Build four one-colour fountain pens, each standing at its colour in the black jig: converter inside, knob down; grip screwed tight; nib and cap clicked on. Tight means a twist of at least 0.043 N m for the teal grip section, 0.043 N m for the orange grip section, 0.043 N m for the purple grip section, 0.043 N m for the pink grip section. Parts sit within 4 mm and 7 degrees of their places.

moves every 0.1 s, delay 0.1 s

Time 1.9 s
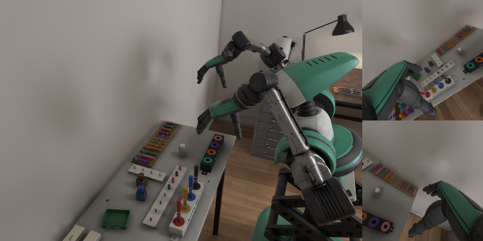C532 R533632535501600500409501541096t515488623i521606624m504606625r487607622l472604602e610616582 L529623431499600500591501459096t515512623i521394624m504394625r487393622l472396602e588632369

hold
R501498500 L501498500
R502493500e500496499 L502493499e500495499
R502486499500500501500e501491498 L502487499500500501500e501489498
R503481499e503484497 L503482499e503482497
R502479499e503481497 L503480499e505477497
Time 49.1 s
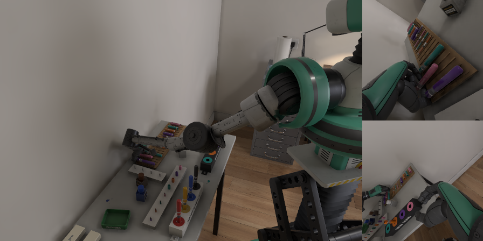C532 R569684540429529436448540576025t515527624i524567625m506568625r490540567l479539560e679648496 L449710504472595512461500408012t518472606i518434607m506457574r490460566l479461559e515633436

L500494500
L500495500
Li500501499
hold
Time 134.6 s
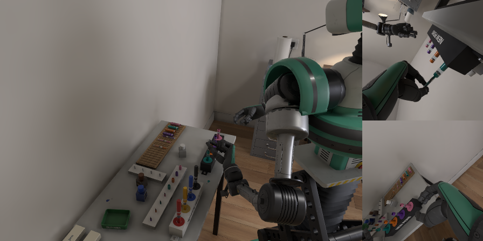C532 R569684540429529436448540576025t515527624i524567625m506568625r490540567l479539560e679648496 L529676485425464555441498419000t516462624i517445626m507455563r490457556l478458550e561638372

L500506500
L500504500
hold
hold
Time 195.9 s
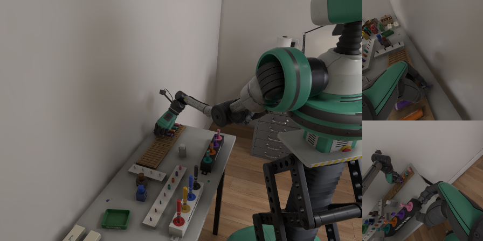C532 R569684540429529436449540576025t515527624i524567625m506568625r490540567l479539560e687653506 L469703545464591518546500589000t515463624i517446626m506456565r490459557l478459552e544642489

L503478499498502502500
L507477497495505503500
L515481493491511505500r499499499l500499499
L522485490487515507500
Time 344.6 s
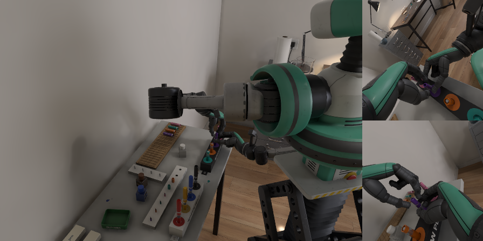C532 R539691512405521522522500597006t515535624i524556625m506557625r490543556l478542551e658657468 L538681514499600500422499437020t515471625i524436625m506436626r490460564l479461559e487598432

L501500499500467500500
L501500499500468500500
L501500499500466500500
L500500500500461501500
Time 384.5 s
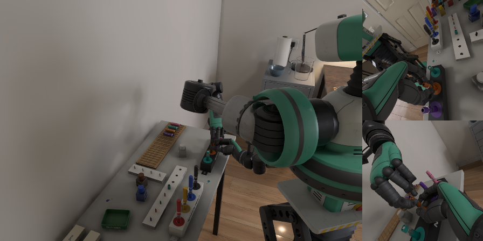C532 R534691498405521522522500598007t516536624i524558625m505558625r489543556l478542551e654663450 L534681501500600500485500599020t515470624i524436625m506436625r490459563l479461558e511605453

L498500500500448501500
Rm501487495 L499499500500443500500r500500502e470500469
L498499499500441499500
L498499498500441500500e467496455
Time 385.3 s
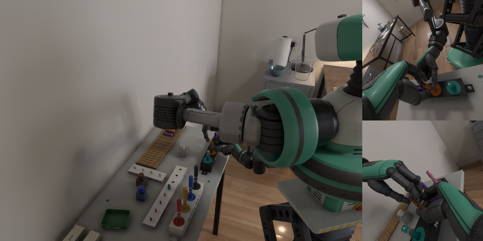C532 R534691498405521522522500598007t516536624i525558625m506558625r489543556l478542551e654663450 L532682501499600499401499490021t515471624i524435625m506435625r490459566l479461560e489604427

L500499499501457500500e491485475
L501499499501463500500
L501499499501466500500
L502500498500469499500e498488493
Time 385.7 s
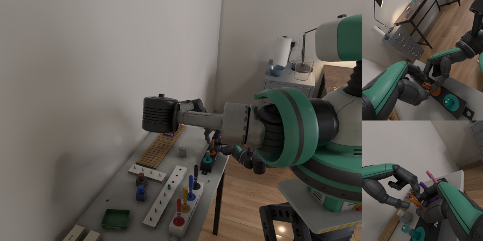C532 R534691498405521522522500597007t516536624i525558625m506558625r489543556l478542551e654663450 L532681500499600499427499431021t515471624i524435625m506435625r490459566l479461560e484598415

L501500498500471499500
L501500499500471500500
L501500499499468501500
L501499500499463501500
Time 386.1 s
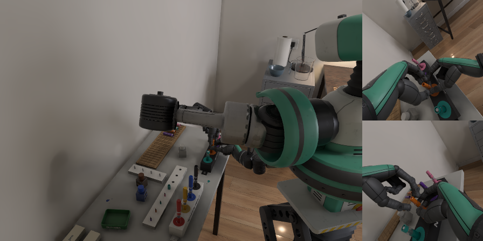C532 R534691498405521522522500597007t516536624i525558625m506558625r489543556l478542551e654663450 L533682499500600500462500407021t515471624i524435625m506435625r490459566l479461560e484596412

L500499501500460501500e502508509
L500499501501454501500
L501500501500447501500e510509533
L501501500500442500500
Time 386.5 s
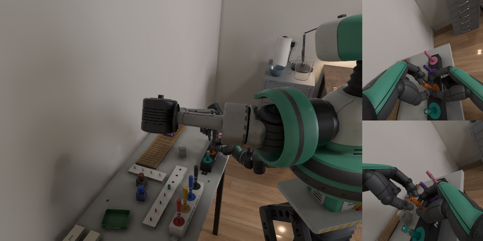C532 R534691498405521522522500597007t516536624i525558625m506558625r489543556l478542551e654662450 L533681499500600499518499402021t515471624i524435625m506435625r490459566l479461560e485599416

Rt503525489 L501500501500441501500e521511548
L502500500499441501500
L502499500498441501500e529514545
L502500500498447501500
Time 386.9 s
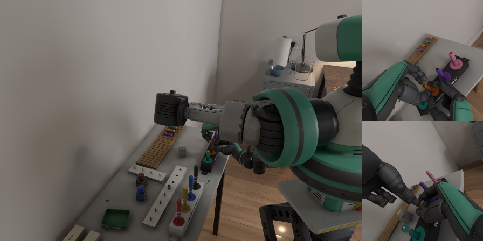C532 R534691498405521522522500597007t516536624i525558625m506558625r489543556l478542551e654663450 L533681500501600501584500446021t515471624i524435625m506435625r490459566l479461560e493604433

L501500500498457501500
L501501499499472500500
hold
hold
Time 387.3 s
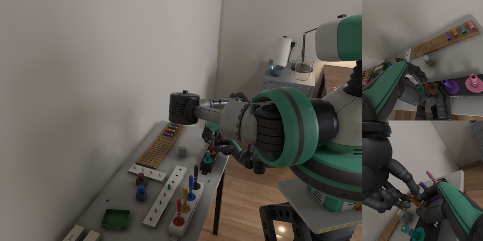C532 R534691498405521522522500597007t516536624i525558625m506558625r489543556l478542551e654663450 L534681500500600500600500505021t515471624i524435625m506435625r490459566l479461560e502610443

L501499501i500501500m500501500
L501499502t500496500i500505500m500505500
L501499502499501500500m500505500
Lt500496500i500505500m500505500
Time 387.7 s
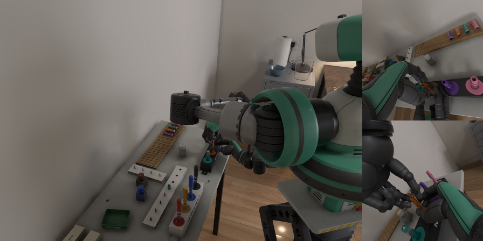C532 R534691498405521522522500597007t516536624i525558625m506558625r489543556l478542551e654663450 L534681500500600500600500507019t515470624i524437625m506437625r490459566l479461560e502610444

L500500500500502500500t500496500i500506500m500505500
L500500499500504500500i500505500m500506500
L500500499500515500500t500496500i499506499m500500499e494492495
L500500499500528500500t500496500i499501499m500499499
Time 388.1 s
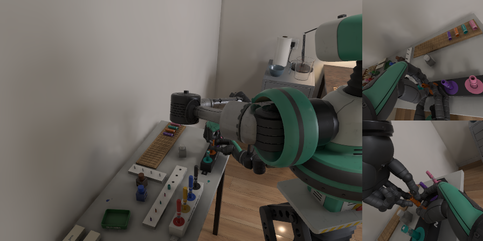C532 R534691498405521522522500597007t516536624i525558625m506558625r489543556l478542551e654663450 L534681500500600500600500503007t515465624i524443626m506442626r490459566l479461560e502610444

Rt503525489i497489495m499486493 L500500499501543500500t500498500
L499500499501553499500t500495499i499504499m500506499e474485466
L499500498500558499500t501490496i499508498m499509497r500500497l500500497
L499500499500558499500t501484494i498510497m499511496l501500497
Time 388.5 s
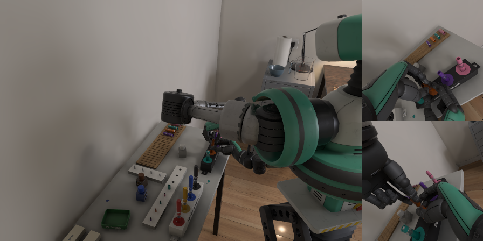C532 R534691498405521522522500597007t517536624i525558625m507558625r489543556l478542551e654663450 L534681500500600500581500442005t516463625i524445625m507443625r490459566l479461559e491603431

L499499499501559499500i498508497m499509496r500500497e479486453
L498499500501558499500t500484494m500509496r500500497l501499498
L498499500501552499500i499506498l501500498
L499500500501545498500t499484494r500500497l500500498e495488482
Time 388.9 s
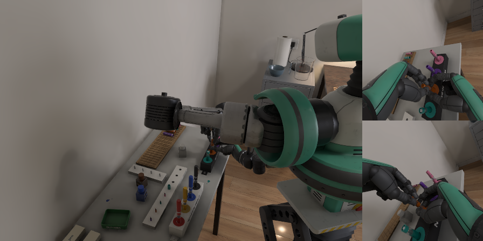C532 R534691498405521522522500597007t517536624i525558625m507558624r489543556l478542551e654663450 L533681500499600499522499402002t516462624i523447625m506444625r490459562l479460556e485599418

L499500501501540498500r500500497l500500498
L499499502501534499500
L498499502500530499500r500499497l500499498
L498499501500527500500
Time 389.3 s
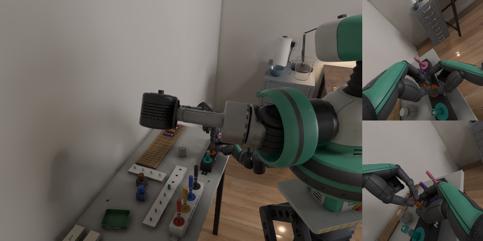C532 R534691499405521522522500597007t517536624i525558625m507558624r489543556l478542551e654663450 L533682500500600500464499407002t516462624i524447625m506444625r491459559l479460554e484594414

L498499502501527500500e501508504
L499500502500530500500t498485494r499499499l500499499e500520501
L499500501500535499500e502527505
L500500501500538499500
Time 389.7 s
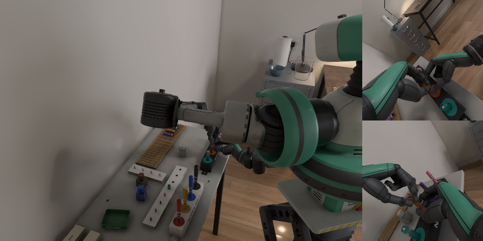C532 R534691499405521522522500597007t517536624i525559625m507558625r489543556l478542551e654663450 L533681500499600500431499428002t517462624i524447625m506444625r490458557l479459552e484596416

L500500502500544499500
L501499503500552499500
L502499503500558499500
L502500502500560499500e527508549
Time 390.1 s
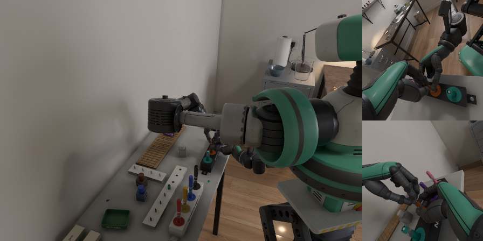C532 R534691499405521522523500597007t517536624i525559625m507558625r489543556l478542551e654663450 L532682501499600500402499482002t517462624i524447625m506445625r490458557l478458552e488604425

L503500502500560499500
L503499502500559500500t497485494m499507497r500499499l500500499e534502546
L503500502500559500500e536498542
L503500502500559500500
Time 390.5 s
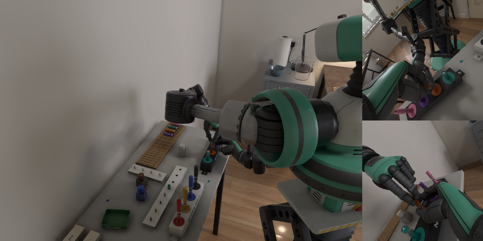C532 R534691499405521522523500597007t517536624i525559625m507558625r489543556l478542551e654663450 L533682501500600501421500561001t517462624i524446626m506445625r490458556l478458551e500607443

L504499501499553500500t501486495i497509497m500508496e528495527
L504500500499544501500e520494518
L503500500500528501500
hold
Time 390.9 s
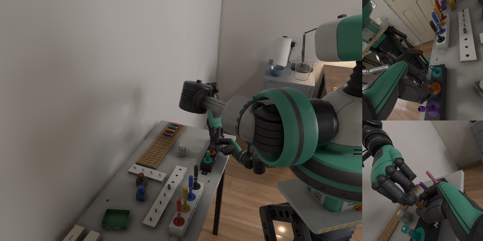C532 R534691499405521522522500597007t517536624i525559625m507558625r489543556l478542551e654663450 L533682501501600500482500598000t517461623i525444626m506446625r490457556l478458551e511604453

L502500500500503500500
hold
hold
Lt499488495m500506497
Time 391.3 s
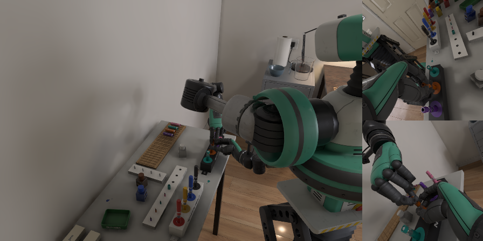C532 R534691499405521522522500597007t517536624i525559625m507558625r489543556l478542551e654663450 L533682501501600500493500600000t518460623i525444627m506446625r490457556l478458551e512604454

L502500500499499501500t499494498i499505498m500503499
Lt500501500i500499500m500499500
L502500500500499500500t500501500
L502500500500498500500t500502500i499498500m500498500
Lt500502500i499498500
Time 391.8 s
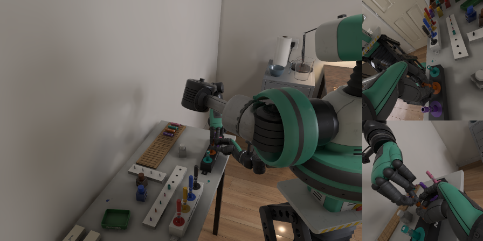C532 R534691498405521522522500597007t517536624i525559625m507558625r489543556l478542551e654663450 L534682501500600500492500600004t518462624i525442627m506445625r490457556l478458551e512604454

Lt500504500i499497499m500497499
L501500499500497500500t498507500i499493498m500491499r500502504l500501504
L500499500500485500500t498506501i499494498m500492500r500501504l500501503
L499499500500471501500t498504501r500502507l501502505
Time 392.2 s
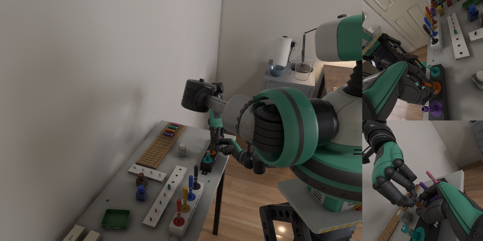C532 R534691498405521522522500597007t517536624i525559625m507558625r489543556l478542551e654663450 L534682501500600500489500599012t518466624i524437626m506441624r490458557l478459551e512604454

L498500499499457501500i499500500m500499501l500500503e483503484
L498500499500447500500t499501500i500502500r500500504l500500503
L498499499500442500500r500500502l500500503
L498499499500441500500r500500502l501500502e466498461
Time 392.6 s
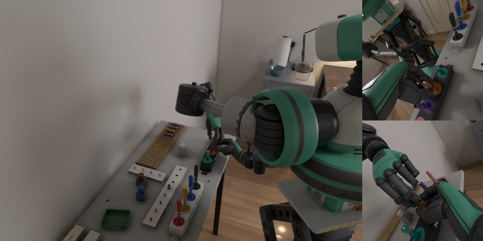C532 R534691498405521522522500598007t517536624i525559625m507558625r489543556l478542551e654663450 L534682501499600500439500579020t516470624i523434625m506435625r490459563l478460556e505606448

L498499499500441500500
L499499498500441500500r500500502l501500501e470492454
L499499498500441500500r500500501
L500499498501443500500l500501501
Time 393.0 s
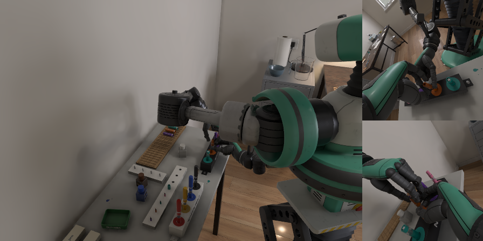C532 R534691498405521522522500597007t517536624i525559625m507558625r489543556l478542551e654663450 L533682501499600499400499507020t516471624i524435625m506436625r490460565l479460559e492604431

L500500498501450500500e486489465
Rt501525490 L501499498501459500500e491484476
L501499499500464500500
L501500499500467500500
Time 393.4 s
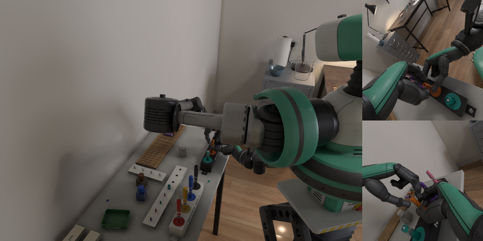C532 R534691498405521522522500598007t517536624i525559625m507558625r489543556l478542551e654663450 L532682501499600499420499440020t516471624i524435625m506436625r490460566l478461560e485599417

L501500499500469500500e499486496
L501500498500471500500
L501499498500471500500
L501500499500468500500
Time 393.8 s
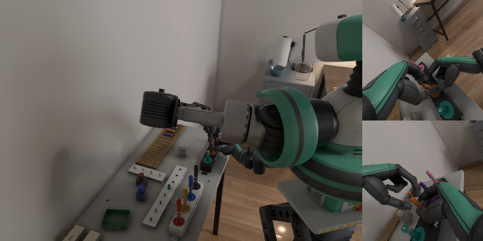C532 R534691498405521522522500597007t516536624i525558624m507558624r489543556l478542551e654663450 L533682500499600499454499411020t516471624i524435625m506436625r490460566l478461560e484594415

L500500500500463500500
L500499500500458501500
L501499501500452501500e506508522
L501500501500446501500
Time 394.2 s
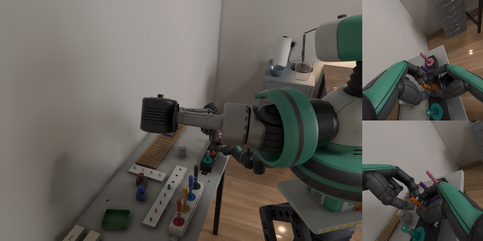C532 R534691498405521522522500597007t516536624i525558624m507558624r489543556l478542551e654663450 L533682500500600499503499400020t515471624i524435625m506436625r490460566l478461560e484599415

L501500501500442501500e517509544
L501500500500441501500
L502500501499441502500e527513548
L502500500498441501500
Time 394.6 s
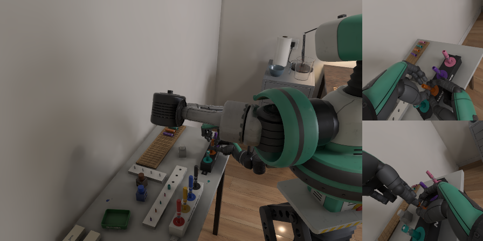C532 R534691498405521522522500597007t516536624i525558624m507558624r489543556l478542551e654663450 L533681500501600501573500432020t515471624i524435625m506436625r490460566l478461560e491603430

L502500500498448501500
L502500500498458501500e521511524
L501500500499475501500
L500499500500490500500
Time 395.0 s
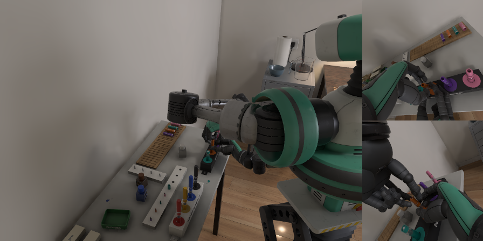C532 R534691498405521522522500597007t516536624i525558624m507558624r489543556l478542551e654663450 L534682500500600500600500498020t515471624i524435625m506436625r490460566l478461560e501609443

Rt503526489 L500500499
hold
L501500500499500500500
L500500500
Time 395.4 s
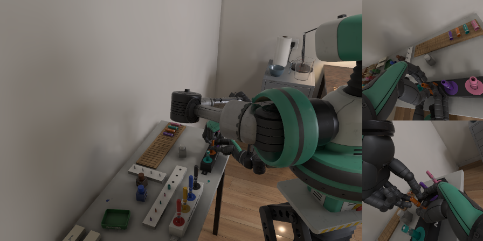C532 R534691498405521522522500597007t517536624i525558624m507558624r489543556l478542551e654663450 L534681500500600500600500507020t515471624i524435625m506436625r490460566l478461560e503609444

Lt500496500i500503500m500505500
L499500499
L499500499500501500500t499496500i500503501m500505500
Lt499496500i500504501m500505500
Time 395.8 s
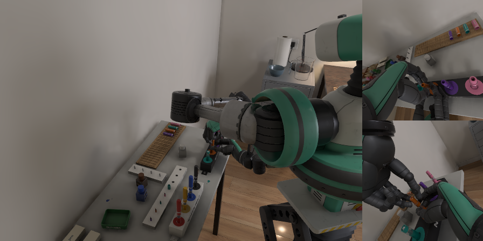C532 R534691498405521522522500597007t517536624i525558624m507558624r489543556l478542551e654663450 L534682500500600500600500507015t516468624i524437625m506439626r490460566l478461560e503609445

L500499499500501500500t500496500i500505500m500505500
L501499499500502500500t500496500i500507500m500505500
L500499500500507500500t500496500i500507499m500500499
L500500500500519500500t500498499i499502499m500502499
